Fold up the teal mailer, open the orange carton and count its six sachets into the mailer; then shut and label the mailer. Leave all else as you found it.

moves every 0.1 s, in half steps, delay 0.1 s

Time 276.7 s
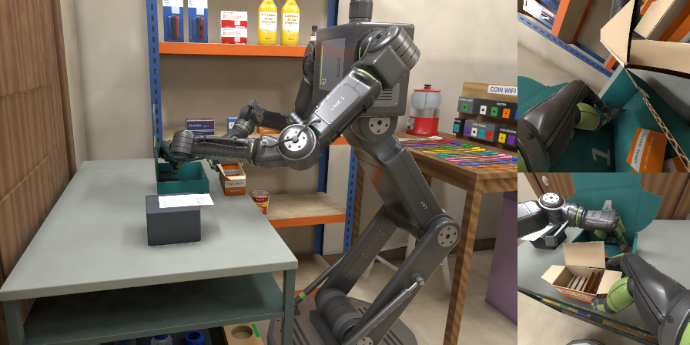C515 R476578560516575435403500476054t515512625i524582625m506581625r490543556l478541551e540559655 L434580551459581542508548413000t515461624i516446626m506455563r490457556l478458551e523549486

Lt501494498i501506498
Lt500501500i500501500
Lt500502500i500498500
Lt500504500i499496500
Lt500508500i499490499m500501503r500501502l500501501
Lt501508499i499488498m500500506r500503503l500500503
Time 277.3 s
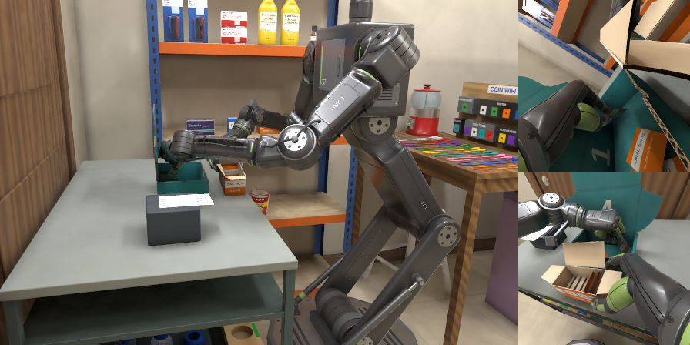C515 R476579560516574435403500476054t515512625i524582625m506581625r490543556l478541551e540559655 L434580551459581541508548413000t515465625i516445626m506456563r490457556l478458551e523549486

Lt500504500i499493498m500501507r500501505l500501503
Lt500499500i500498500m500500503r500501503l501502506
Lt500498500i500501501m500500502r500500502
Li500502500m500500502r500499504l500500503
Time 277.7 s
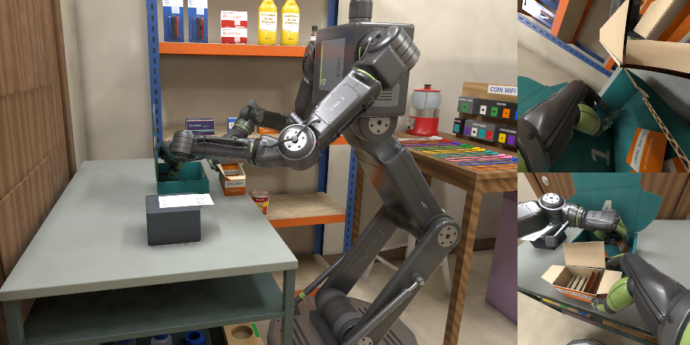C515 R476579560516574435403500476054t515512625i524582625m506581625r490543556l478541551e540559655 L434580551459581541508548413008t515469624i515436626m506456569r490459561l478460556e523549486

Lr500500504l500500502
Lm500500502r500500503
Lm500500502
Lm500500502r500501501l501500501
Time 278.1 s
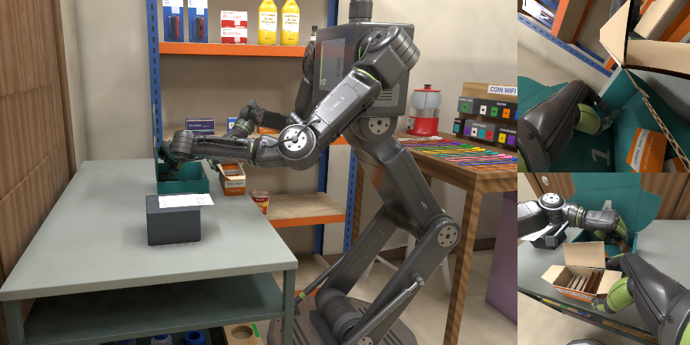C515 R476579560516574435403500476054t515512625i524582625m506581625r490543556l478541551e540559655 L434580551459581541508548413007t515468624i515438625m506457572r490459565l478461559e523549486

Lm500500502
L502498497r500501501
Rt500515498i499492499 Lr500500501
hold
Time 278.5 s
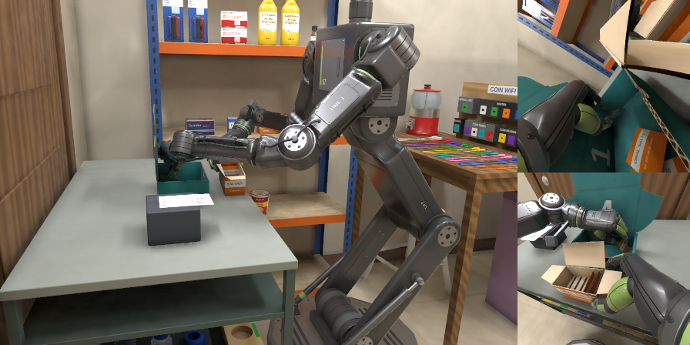C515 R476579560516574435403500476054t515512625i524582625m506581625r490543556l478541551e540559655 L434580551459581541508548413006t515468624i515438625m506457574r490460566l479461560e523549486

hold
hold
L503496499
L505476496499500502500t500496500i501504500
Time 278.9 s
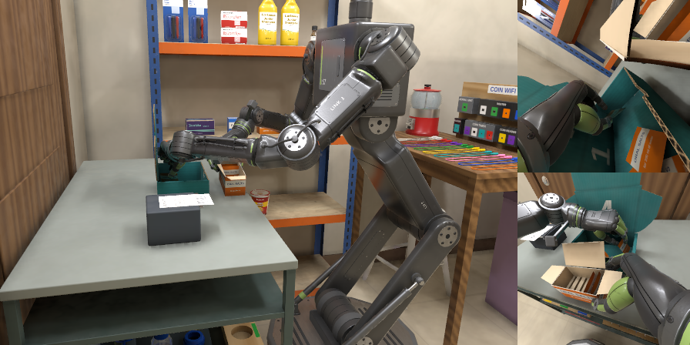C515 R476579560516574435403500476054t515512624i524581625m506581625r490543556l478541551e540559655 L434580551459581541508548413006t515468624i515438625m506457574r490460566l479461560e523549486

L511442490498500503500
L522422483496498502500t500496500i500504500
L539426480494496501500t500497499i500503499r500500499l500500499
L556438479494494498500t500501500i499500500r499500500l500501500
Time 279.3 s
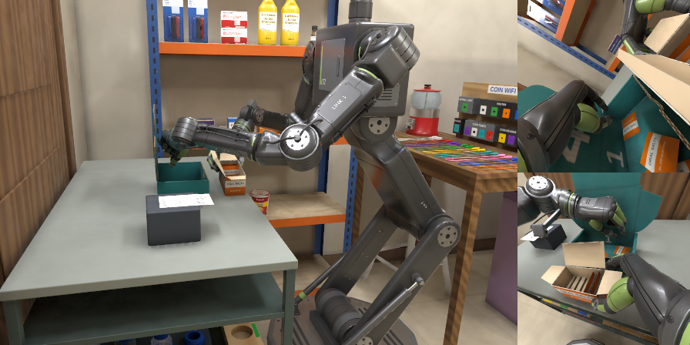C515 R476579560516574435403500476054t515512624i524581625m506581625r490543556l478541551e540559655 L437568549458582539508546411000t515464624i516442625m506457574r490460566l479461560e526547477

L572450480493494493500t500497499i500503499r500500499l500500499
L580456482491492492500t500493498i501507498m500500497r500500497l500500498
L582460484491492492500t501490497i502510497l501500497
L585468490488492492500m500500497r500500497l501499497
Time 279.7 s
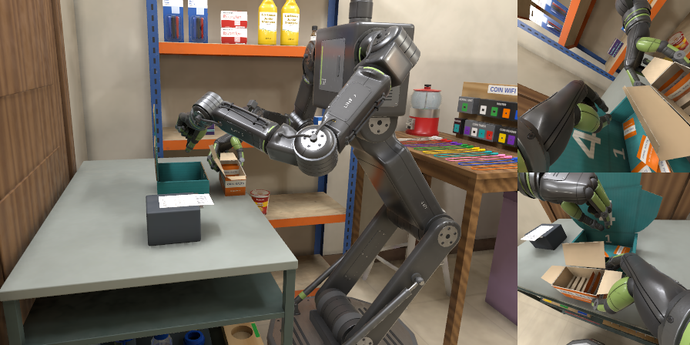C515 R476579560516574435403500476054t515512624i524581625m506581625r490543556l478541551e540559655 L453558544459586531515539409000t515460623i517447624m506457572r490460564l479461558e533546464

L585478500483490496500t500503501i499496501m500500502r500500502l500500502
L584492513478490500500t500502501i499498501m500500501r500500501l500500501
L579508525476490501500t500504502i499495502m500500502r500500502l500500502
L567522529480490501500m500500502r500500502l500500501
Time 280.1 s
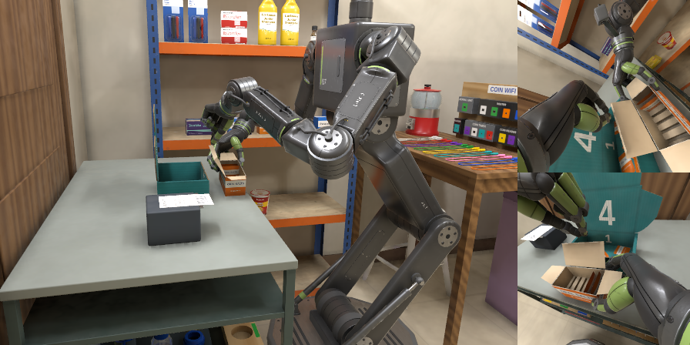C515 R476578560516575435403500476054t515512624i524581625m506581625r490543556l478541551e540559655 L471555545458590515522526406000t515461623i516445625m506457573r490460564l479461558e537547460

L548534526486492503500t500502501
L531548522489496502500
L517558518
L509550513
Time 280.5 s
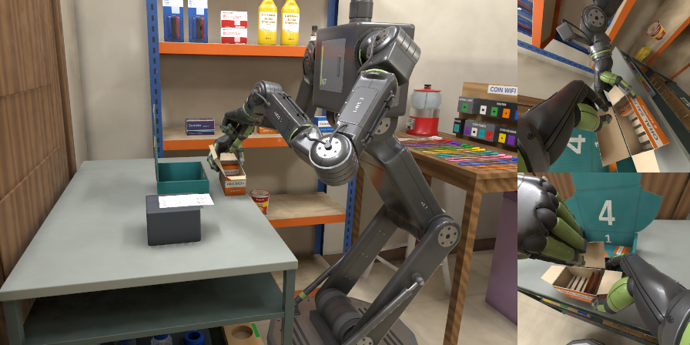C515 R476579560516575435403500476054t515512624i524581625m506581625r490543556l478541551e540559655 L481565550457590503527516405000t515464625i516442626m506457574r490460566l478461559e541553465

L505522503
L503504499
L501498498
hold
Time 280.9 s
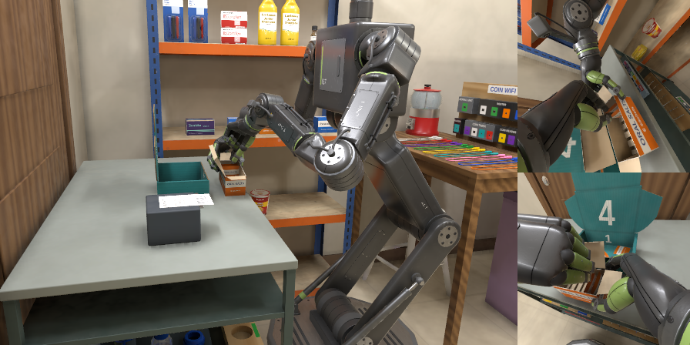C515 R476578560516575435403500476054t515512624i524581625m506581625r490543556l478541551e540559655 L481570551457590503527516405000t515464625i516442626m506457574r490460566l478461559e543554465

hold
L500508500
L499516502
L501518503
L501514503
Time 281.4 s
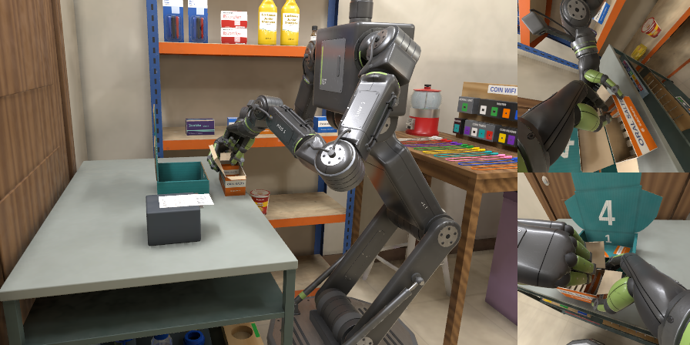C515 R476579560516575435403500476054t515512624i524581625m506581625r490543556l478541551e540559655 L481572551457590503527516405000t515464625i516442626m506457574r490460566l478461559e544554465

L502512501
L502512501
L502510501
L502506501
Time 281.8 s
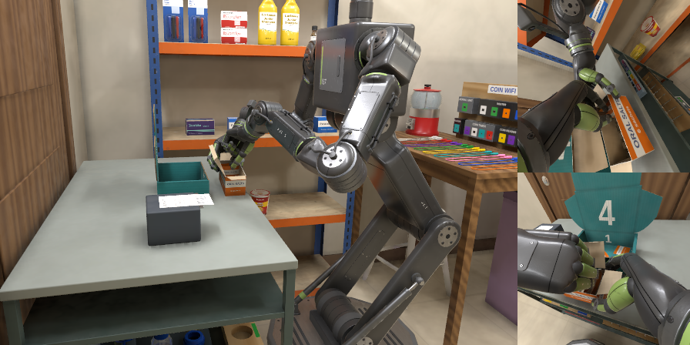C515 R476579560516575435403500476054t515512624i524581625m506581625r490543556l478541551e540559655 L480576552457590503527516405000t515464625i516442626m506457574r490460566l478461559e545555466

hold
L501500498
hold
hold
Lt500494500i501506500
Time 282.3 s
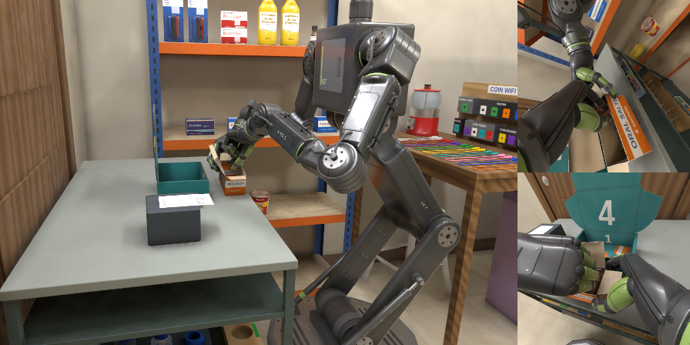C515 R476579560516575435403500476054t514512624i524581625m506581625r490543556l478541551e540559655 L480576552457590503527516405000t515464625i516442626m506457574r490460566l478461559e545555466

hold
Lt500494500i501506499
Lt500496498i500506498m500500499
Lt501491496i501510496m500500497r500499498l501500498
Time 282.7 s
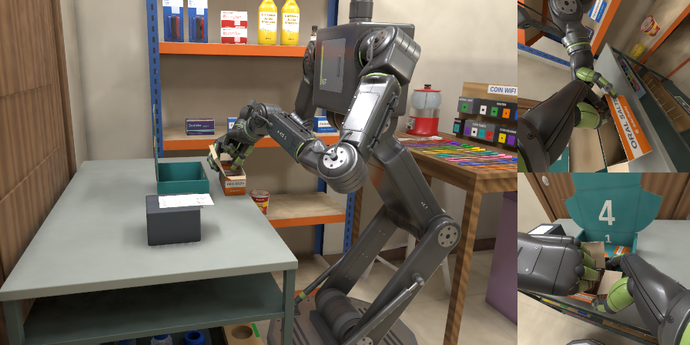C515 R476579560516575435403500476054t514512624i524581625m506581625r490543556l478541551e540559655 L480576552457590503527516405000t515461626i516445627m506457574r490460566l478461559e545555466

Lt501488495i502514495r500500497
Li502513495m500500497r500500497l501500497
L503494499i502512495m500500497r500500497
L503474495m500500497r500500497l500500498
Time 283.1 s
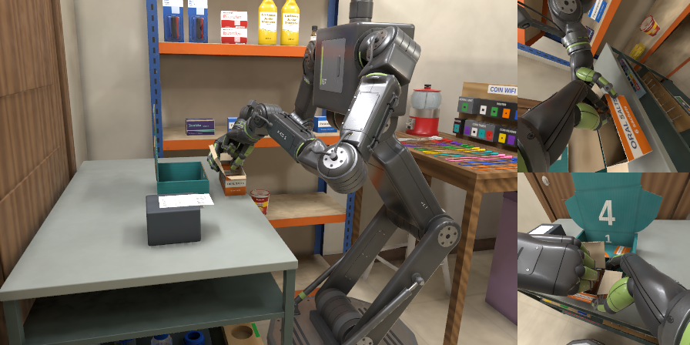C515 R476579560516574435403500476054t514512624i524581625m506581625r490543556l478541551e540559655 L480576552457590503527516405000t515461625i516446626m506457571r490460563l479461557e545555466

Rt502516498i499493500 L504450490m500500497r500500497l500500498
L504436486502500501500
L502426485504502500500m500500497r500500497l500499498
L500420478510504499500
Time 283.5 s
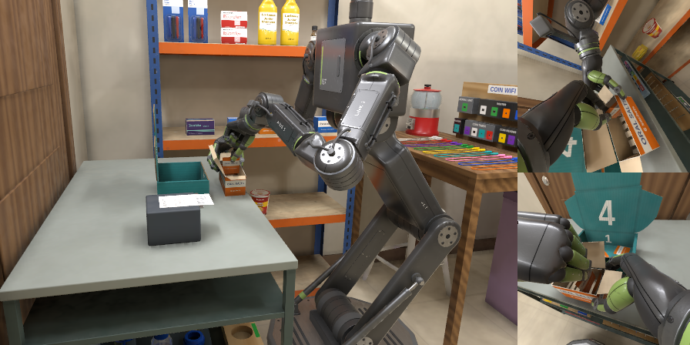C515 R476578560516574435403500476054t515512624i523582625m506581625r490543556l478541551e540559655 L481565550456590504526518405000t515461624i516446626m506456568r490460560l479461554e541551463

L494420472517508499500m500500497r500499497l500499498
L482432469523510498500
L467444470525512495500
L445466472523510493500i502512496m500499498r499499499l500499499
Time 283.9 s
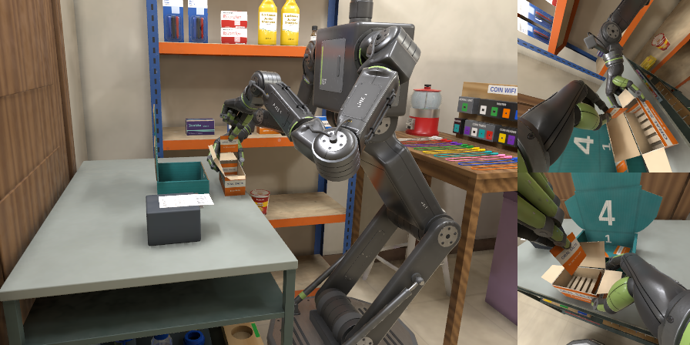C515 R476578560516574435403500476054t515512624i523582625m506581625r490543556l478541551e540559655 L478549545458589519521530407000t515461624i516446626m507456565r490459557l478459552e539544455

L426486479520508491500
R502498501 L422512495515506491500
L424532511513506494500t502488496r500498499
L433552523510506499500
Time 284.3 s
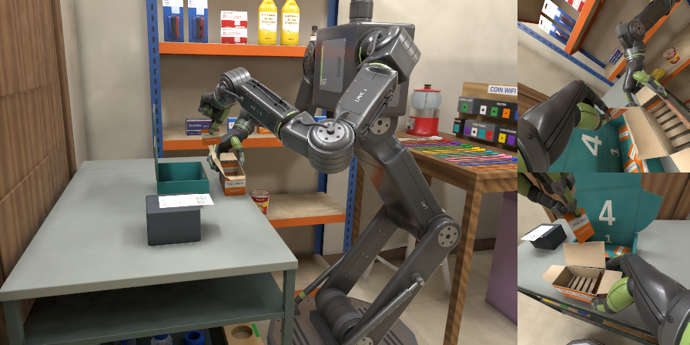C515 R476578560516575435403500476054t515512624i523582625m506581625r490543556l478541551e540559655 L464547542465588533518541410000t515461624i516446626m507455563r490459556l478458551e535542457

L442564532508506503500
L450570534506506502500
L457574534506504502500
Rt500515498 L473572528
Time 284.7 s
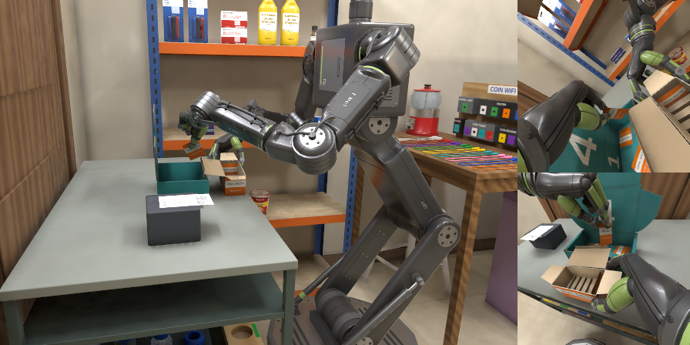C515 R476579560516574435403500476054t515512624i522581625m506581625r490543556l478541551e541559655 L448562549467585541513548413000t513460624i516445626m507455563r490457556l478458551e528547473

L485566519503502499500
L494564513
L499560509501500498500
L501534503
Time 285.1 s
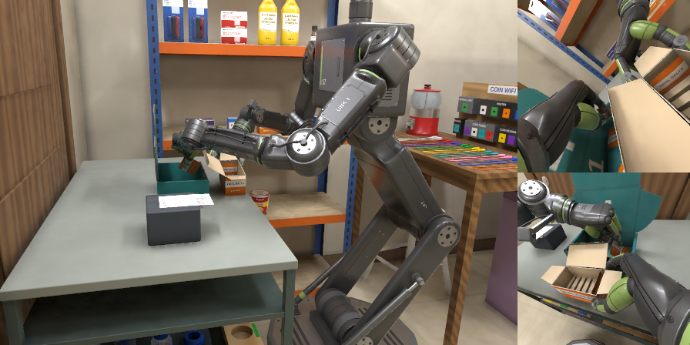C515 R476578560516574435403500476054t515512624i523581626m506581625r490543556l478541551e540559655 L445577553468584544512549414000t514460624i516446626m507455563r490457556l478458551e528551481

Lt504489496
hold
hold
Lt503491497i501509497
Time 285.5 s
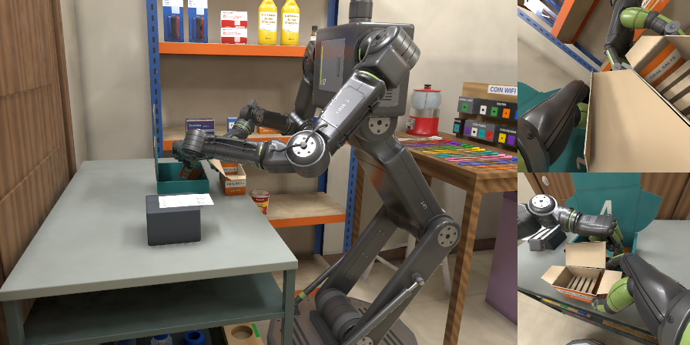C515 R476578560516574435403500476054t515512624i523581626m506581625r490543556l478541551e540559655 L444580554469584544513550414000t514460624i516446626m507455563r490457556l478458551e528552481

Lt501497499i501503499
Lt500501500i500499500
Lt500503500i500497500
L503498499t500505500i499495500
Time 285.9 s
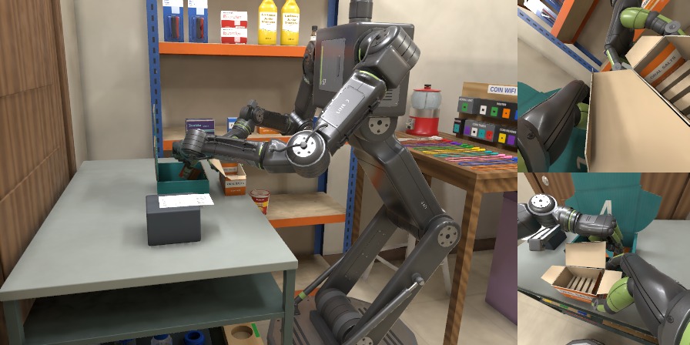C515 R476578560516574435403500476054t515512624i523581626m506581625r490543556l478541551e540559655 L444580554469584544513549414000t514462624i516444626m507455563r490457556l478458551e528552481

Lt501508500i499492499m500501505r500502504l500501501
Lt501505500i499494499m500501504r500501504l501502505
Li500497500m500501508r500502507l500501504
Rt499515498i500493499 Lr500500504l500501503
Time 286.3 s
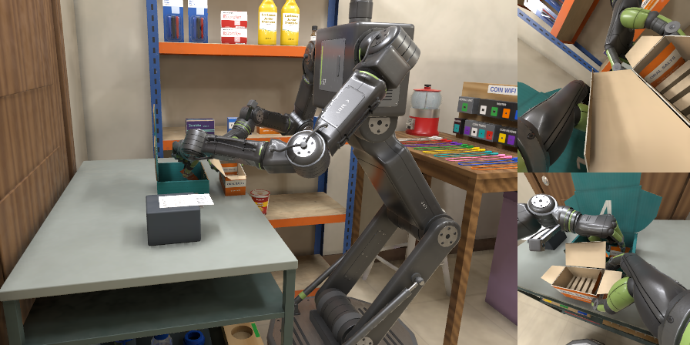C515 R476578560516574435403500476054t515512624i523581626m506581625r490543556l478541551e540559655 L444580554469584544513549414007t515469624i515437625m507456567r490458559l478460554e528552481

Lm500500505r500500503l500500502
Lr500500502
Lm500500502r500500502l501500502
Lr500500502
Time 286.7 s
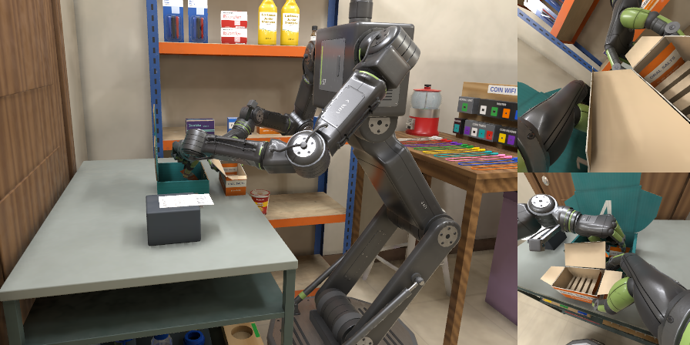C515 R476578560516574435403500476054t513512624i523581625m506581625r490543556l478541551e540559655 L445580554469584544513549414007t515469624i516437626m507457573r490459564l478460557e528552481

L502490497t500495500i500505500r500501502l501501503
Rt502516498 L507458493499500502500
L514424485495498504500t500499500i500503499l500500501
L528414482492496505500t500494499i501507498m500500499r500500499l500500499
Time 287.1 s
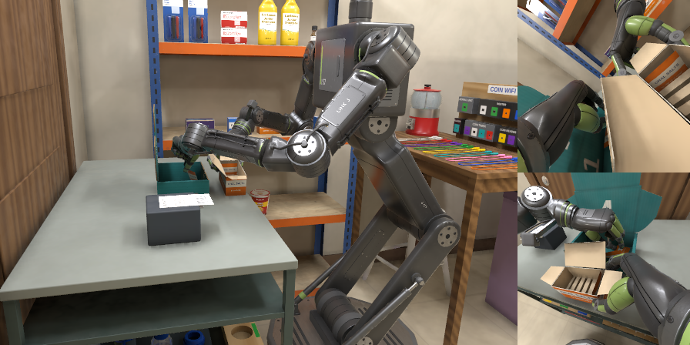C515 R476578560516574435403500476054t514512624i523581625m506581625r490543556l478541551e540559655 L446572552467585542513548413001t515465624i516442626m507457574r490460566l479461560e528550477

L543420480490494505500t500499500i500501500m500500501r499500500l500499500
L558434480486492503500r500500501l500500501
L570444480482490503500r500500501l500500501
L578458493479488503500
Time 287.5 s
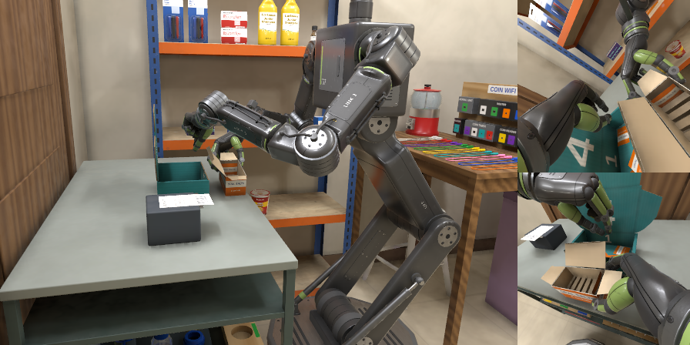C515 R476578560516574435403500476054t514512624i523581625m506581625r490543556l478541551e540559655 L458557547462588530517538409000t515463624i516443626m507457574r490460566l479461560e532545464

L581474507476488504500
L579496517476490504500
L573512523482492505500
L558530525493496507500
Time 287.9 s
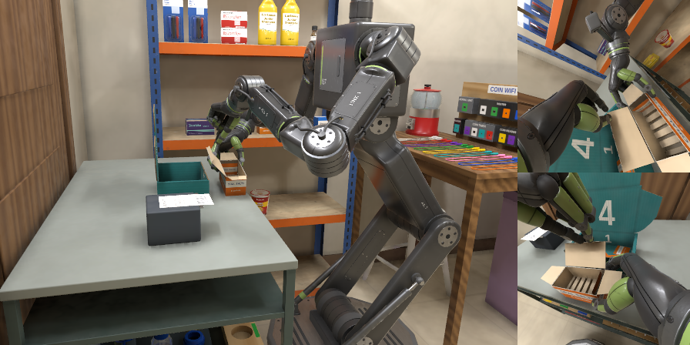C515 R476578560516575435403500476054t514512624i523581625m506581625r490543556l478541551e540559655 L472556549458590513523525406000t515464624i516443626m507457575r490460566l479461560e534545461

L541546521505502508500
L524560515518510509500
L511560509525512509500
L503540502517508506500
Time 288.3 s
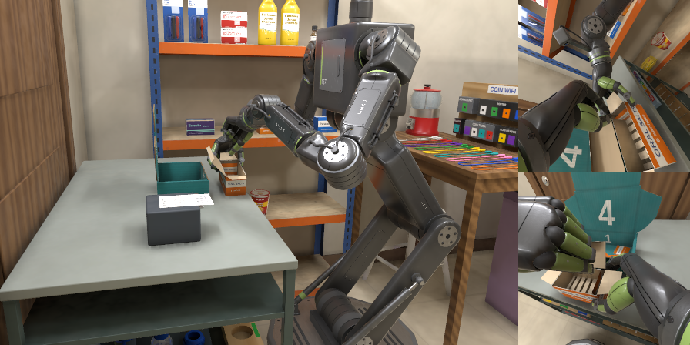C515 R476578560516575435403500476054t514512624i523581625m506581625r490543556l478541551e540559655 L480568554452585524517535408000t515464624i516443626m507457575r490460566l479461560e547553461

L501512498
hold
hold
hold
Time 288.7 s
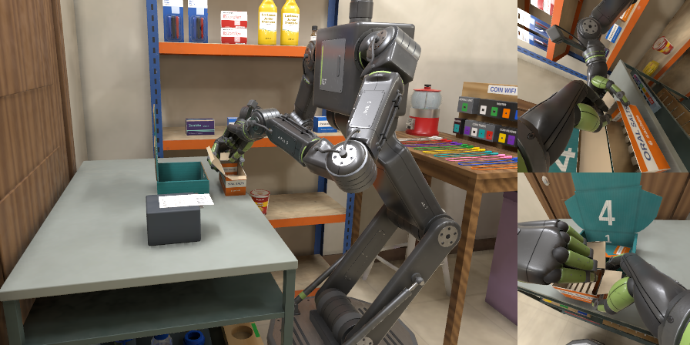C515 R476578560516575435403500476054t514512624i523581625m506581625r490543556l478541551e540559655 L480570554452584526515538409000t515464624i516443626m507457575r490460566l479461560e548553460

L503506499502498501500
L504516500
L504518500
L502514501
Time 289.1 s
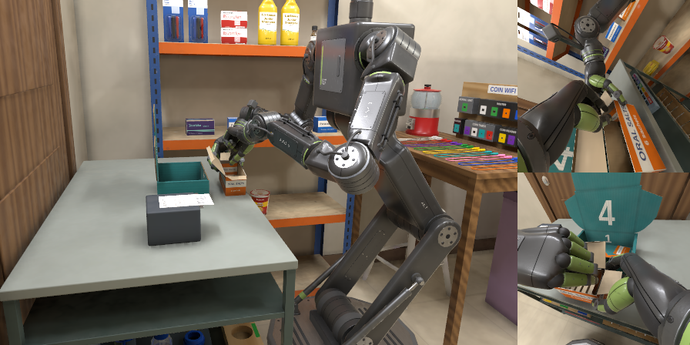C515 R476578560516575435403500476054t514512624i523581625m506581625r490543556l478541551e540559655 L480572555451583526516538409000t515464624i516443626m507457575r490460566l479461560e549554460

L501512503
L501512503
Rt503515498i500493500m500492498
hold
